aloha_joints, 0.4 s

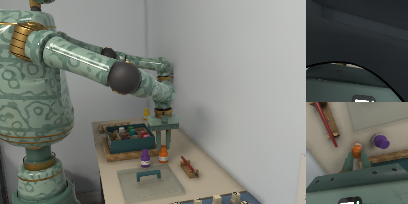R joints 74 36 -97 88 -131 85 -59, 476 -190 864, 0 0 -100, -100 0 0, 23. L joints 73 21 -71 40 97 -95 46, 623 273 908, 5 0 -100, 0 -100 0, 42. Torso joints 389. Base. Camera 181 -1192 1299, 24 94 -24, 97 -25 -2
[1.280, 0.371, -1.235, 0.697, 1.686, -1.654, 0.797, 0.38, 1.299, 0.620, -1.685, 1.537, -2.288, 1.482, -1.023, 0.20, 0.389, 0.000, 0.000, 0.000]

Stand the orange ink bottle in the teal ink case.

[1.280, 0.372, -1.235, 0.699, 1.687, -1.654, 0.798, 0.38, 1.373, 0.646, -1.681, 1.609, -2.267, 1.554, -1.025, 0.16, 0.389, 0.000, 0.000, 0.000]
